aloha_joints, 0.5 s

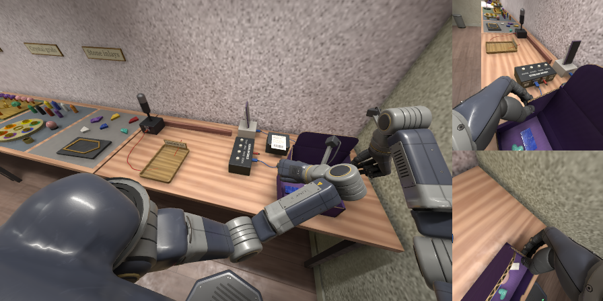R joints 15 74 -44 57 32 -109 88, 635 -183 189, -5 39 -92, 38 -84 -38, 0, tips 14 37 124, 22 51 124, 5 52 125, -10 43 56, -22 42 51. L joints -43 47 1 70 -56 -112 134, 556 21 167, 68 5 -73, 18 -98 10, 0, tips 16 -39 124, 25 -51 126, 9 -51 124, -10 -43 56, -22 -42 51. Torso joints 562. Base. Head 30 44. Camera 104 40 627, 62 36 -70, 50 -87 0
[-0.747, 0.827, 0.013, 1.226, -0.975, -1.963, 2.339, 0.00, 0.016, -0.039, 0.124, 0.025, -0.051, 0.126, 0.009, -0.051, 0.124, -0.010, -0.043, 0.056, -0.022, -0.042, 0.051, 0.263, 1.286, -0.768, 0.988, 0.552, -1.904, 1.534, 0.00, 0.014, 0.037, 0.124, 0.022, 0.051, 0.124, 0.005, 0.052, 0.125, -0.010, 0.043, 0.056, -0.022, 0.042, 0.051, 0.562, 0.000, 0.000, 0.000, 0.524, 0.772]

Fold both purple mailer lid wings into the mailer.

[-0.927, 0.810, 0.166, 1.033, -1.222, -1.893, 2.753, 0.00, 0.019, -0.073, 0.107, 0.018, -0.031, 0.117, 0.005, -0.041, 0.119, -0.010, -0.043, 0.055, -0.022, -0.042, 0.051, 0.405, 1.032, -0.755, 1.402, 0.473, -1.851, 1.816, 0.00, 0.021, 0.069, 0.109, 0.020, 0.040, 0.119, 0.005, 0.037, 0.116, -0.011, 0.043, 0.055, -0.022, 0.041, 0.051, 0.561, 0.000, 0.000, 0.000, 0.524, 0.772]
